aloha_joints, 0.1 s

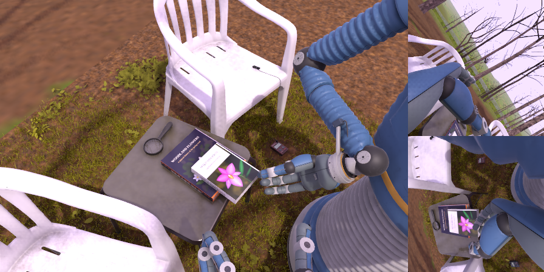R joints 26 32 94 126 -10 114 76, 442 -213 621, 94 -20 -27, -33 -35 -88, 43, tips 27 40 197, 37 109 199, 7 110 199, -22 142 194. L joints 94 46 40 106 82 -50 -93, 614 68 907, -13 -99 6, -99 12 -3, 154, tips 26 17 196, 37 -167 199, 7 -168 200, -22 -169 194. Torso joints 174. Camera 761 246 1483, -15 -61 -78, -97 24 0
[1.643, 0.803, 0.696, 1.844, 1.433, -0.876, -1.620, 1.00, 0.026, 0.017, 0.196, 0.037, -0.167, 0.199, 0.007, -0.168, 0.200, -0.022, -0.169, 0.194, 0.459, 0.565, 1.640, 2.191, -0.176, 1.987, 1.327, 0.28, 0.027, 0.040, 0.197, 0.037, 0.109, 0.199, 0.007, 0.110, 0.199, -0.022, 0.142, 0.194, 0.174]

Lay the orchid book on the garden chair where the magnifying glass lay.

[1.642, 0.802, 0.696, 1.844, 1.433, -0.877, -1.619, 1.00, 0.026, 0.017, 0.196, 0.037, -0.167, 0.199, 0.007, -0.168, 0.200, -0.022, -0.169, 0.194, 0.389, 0.494, 1.642, 2.121, -0.281, 1.992, 1.497, 0.25, 0.028, 0.047, 0.196, 0.037, 0.105, 0.199, 0.007, 0.108, 0.199, -0.022, 0.133, 0.194, 0.174]
